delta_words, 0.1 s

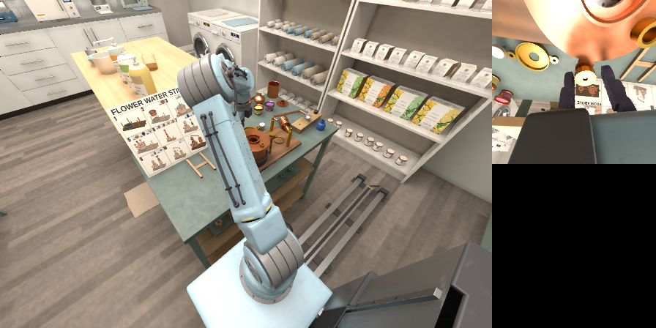R -19 504 676, 0 100 0, -47 0 -88, 37. Base. Camera 642, 0 75 66, 100 0 0

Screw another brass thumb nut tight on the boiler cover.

R left 7 away 2 ccw 26
